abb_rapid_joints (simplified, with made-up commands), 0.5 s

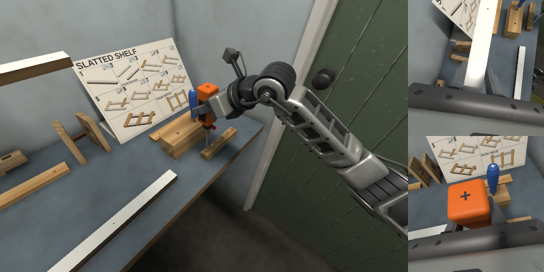R joints 49 28 -41 112 -132 71 12, 523 -28 197, 58 58 -58, 71 -71 0, 42. L joints 57 75 -16 102 -84 96 -23, 441 386 330, 51 -31 -80, -69 -71 -16, 33. Torso joints 377. Base. Camera 124 -5 456, 74 -5 -68, -6 -100 0
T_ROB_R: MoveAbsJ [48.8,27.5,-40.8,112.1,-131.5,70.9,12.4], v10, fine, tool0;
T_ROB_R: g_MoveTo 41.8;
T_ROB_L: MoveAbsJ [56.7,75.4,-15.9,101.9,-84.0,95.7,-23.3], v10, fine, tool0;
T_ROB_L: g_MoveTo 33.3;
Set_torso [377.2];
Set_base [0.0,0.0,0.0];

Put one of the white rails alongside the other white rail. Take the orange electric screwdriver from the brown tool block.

T_ROB_R: MoveAbsJ [48.8,27.6,-40.7,112.3,-131.4,71.0,12.5], v10, fine, tool0;
T_ROB_R: g_MoveTo 1.4;
T_ROB_L: MoveAbsJ [31.1,79.1,-13.5,114.1,-85.8,74.9,-16.4], v300, fine, tool0;
T_ROB_L: g_MoveTo 0.4;
